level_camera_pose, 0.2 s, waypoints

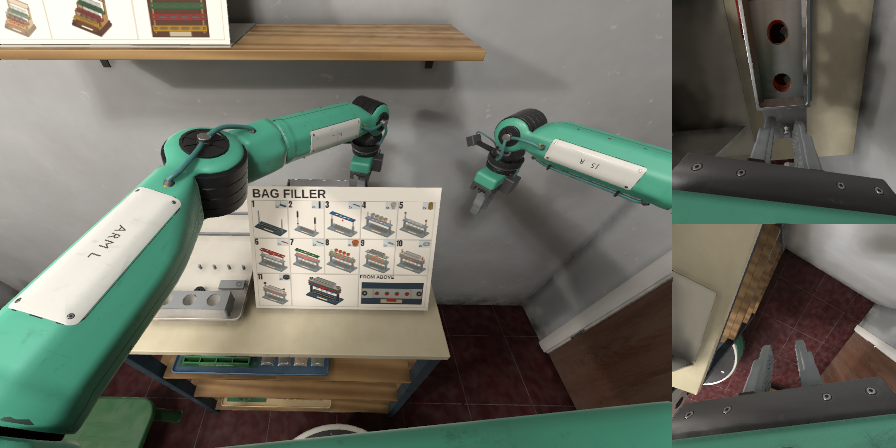R 368 469 511, 0 100 1, 80 0 60, 27. L 71 472 584, 0 100 0, 29 0 96, 22. Base. Camera 626, 0 72 69, 100 0 0
R592617378500600501580500560027 L518618396500600500529500596022 B500500500

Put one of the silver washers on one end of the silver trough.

L518618396500600500529500596021
